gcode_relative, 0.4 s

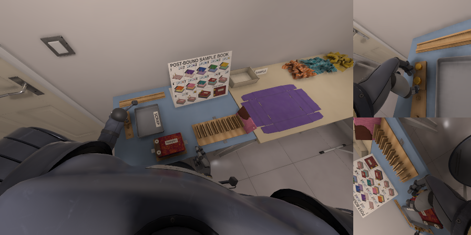R 263 -62 125, 82 58 3, 26 -33 -91, 16, tips 15 32 125, 24 62 125, 7 63 126, -9 40 66, -21 39 59. L 364 425 48, 0 -1 -100, -45 -89 1, 36, tips 15 -21 124, 24 -72 125, 6 -73 125, -10 -41 66, -22 -39 59. Base. Head 13 63. Camera 111 14 736, 44 11 -89, 23 -97 0

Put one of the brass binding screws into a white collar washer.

T1 G91 G1 X0.0 Y0.0 Z0.0 A0.0 B0.0 C0.0 S15.7
T2 G91 G1 X0.5 Y-0.1 Z-3.1 A0.2 B-0.1 C-0.1 S31.7
T2 M100 (thumb) -0.1 -3.8 -0.1
T2 M100 (index) 0.0 1.0 0.0
T2 M100 (middle) 0.0 1.5 0.0
